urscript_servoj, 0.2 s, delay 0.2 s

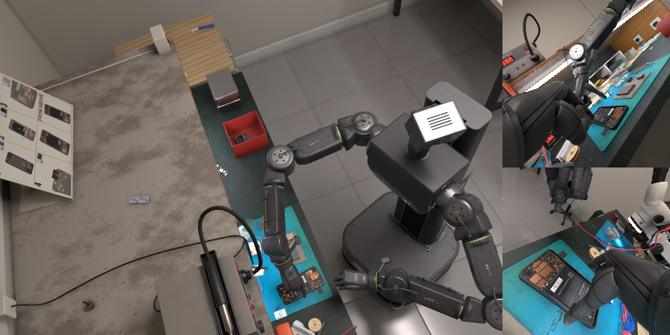R joints 90 24 -98 76 113 -50 -37, 574 -7 45, 0 0 -100, 19 98 0, 60, tips 13 -10 103, 13 88 104, 5 36 64, -9 34 56, -18 32 50. L joints 44 63 -62 132 21 -24 47, 467 80 82, 42 -45 -79, -54 57 -62, 0, tips 18 -37 68, 15 -38 104, 5 -37 63, -8 -34 56, -19 -32 50. Torso joints 561. Base. Camera 790 431 1657, -20 -48 -85, -78 61 -16
servoj([1.5644, 0.4253, -1.7176, 1.3214, 1.9700, -0.8719, -0.6408]) # right
rq_move(65) # right
set_thumb([0.013, -0.010, 0.103]) # right
set_index([0.013, 0.088, 0.104]) # right
set_middle([0.005, 0.036, 0.064]) # right
set_ring([-0.009, 0.034, 0.056]) # right
set_little([-0.018, 0.032, 0.050]) # right
servoj([0.7684, 1.0976, -1.0894, 2.3021, 0.3693, -0.4187, 0.8148]) # left
rq_move(255) # left
set_thumb([0.018, -0.037, 0.068]) # left
set_index([0.015, -0.038, 0.104]) # left
set_middle([0.005, -0.037, 0.063]) # left
set_ring([-0.008, -0.034, 0.056]) # left
set_little([-0.019, -0.032, 0.050]) # left
set_torso([0.561])
set_base([0.000, 0.000, 0.0000])

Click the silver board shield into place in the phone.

servoj([1.5787, 0.5413, -1.7329, 1.4622, 1.9352, -0.8472, -0.5871]) # right
rq_move(132) # right
set_thumb([0.013, 0.006, 0.095]) # right
set_index([0.013, 0.073, 0.096]) # right
set_middle([0.005, 0.037, 0.062]) # right
servoj([0.7679, 1.0971, -1.0890, 2.3028, 0.3684, -0.4198, 0.8151]) # left
